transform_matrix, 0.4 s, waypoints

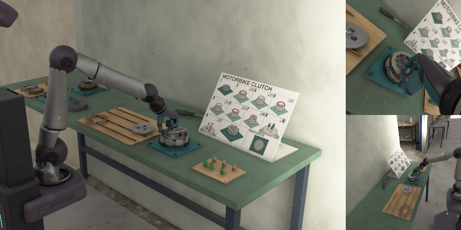R 528 -129 71, 0 0 -100, 100 0 0, 2, tips 17 34 106, 18 58 108, 7 44 64, -10 42 57, -22 41 52. Base. Camera -635 -1314 787, 66 66 -36, 70 -71 0
matrix: 0.002 1.000 0.002 0.528 1.000 -0.002 0.002 -0.129 0.002 0.002 -1.000 0.071; gripper: 0.002; thumb: 0.017 0.034 0.106; index: 0.018 0.058 0.108; middle: 0.007 0.044 0.064; ring: -0.010 0.042 0.057; little: -0.022 0.041 0.052
base: 0.000 0.000 0.000

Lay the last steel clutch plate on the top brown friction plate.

matrix: 0.019 1.000 0.008 0.528 0.999 -0.020 0.032 -0.129 0.032 0.007 -0.999 0.068; gripper: 0.000; thumb: 0.017 0.035 0.106; index: 0.019 0.053 0.105; little: -0.021 0.041 0.053
